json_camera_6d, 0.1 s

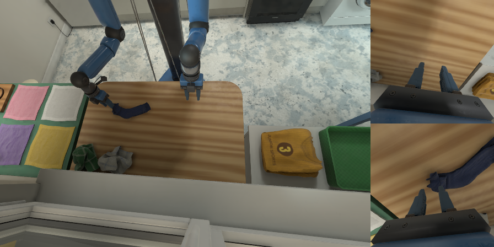R -445 -110 965, 17 41 90, 93 23 -28, 33. L 37 -128 791, 9 53 84, 99 5 -14, 41. Base. Camera 1028, -12 -32 -94
{"right": {"position": [-0.445, -0.110, 0.965], "rotation": [0.319, -0.885, 0.340, 0.932, 0.226, -0.284], "gripper": 0.033}, "left": {"position": [0.037, -0.128, 0.791], "rotation": [0.114, -0.845, 0.523, 0.989, 0.048, -0.138], "gripper": 0.041}, "base": [0.000, 0.000, 0.000]}

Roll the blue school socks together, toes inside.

{"right": {"position": [-0.456, -0.111, 0.974], "rotation": [0.320, -0.895, 0.310, 0.911, 0.200, -0.362], "gripper": 0.036}, "left": {"position": [0.037, -0.128, 0.791], "rotation": [0.114, -0.845, 0.523, 0.989, 0.048, -0.138], "gripper": 0.041}, "base": [0.000, 0.000, 0.000]}
